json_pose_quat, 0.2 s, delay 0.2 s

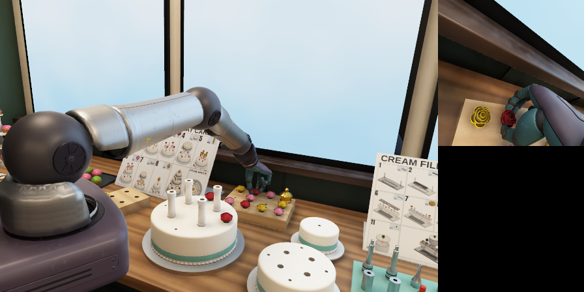R 777 292 857, 0 0 -100, 100 8 0, 27, tips 15 26 124, 24 67 125, 7 68 125, -10 41 65, -21 39 58. Base. Camera -14 -501 1343, 59 76 -28, 80 -60 4
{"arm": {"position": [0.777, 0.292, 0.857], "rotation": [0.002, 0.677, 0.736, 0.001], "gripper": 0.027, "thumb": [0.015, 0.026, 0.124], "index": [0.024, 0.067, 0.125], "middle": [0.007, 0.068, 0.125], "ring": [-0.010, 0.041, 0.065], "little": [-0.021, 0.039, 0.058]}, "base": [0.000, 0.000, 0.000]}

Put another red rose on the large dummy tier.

{"arm": {"position": [0.762, 0.293, 0.910], "gripper": 0.010, "thumb": [0.016, 0.037, 0.122], "index": [0.023, 0.060, 0.124], "middle": [0.006, 0.062, 0.124], "ring": [-0.010, 0.040, 0.061], "little": [-0.021, 0.039, 0.054]}}
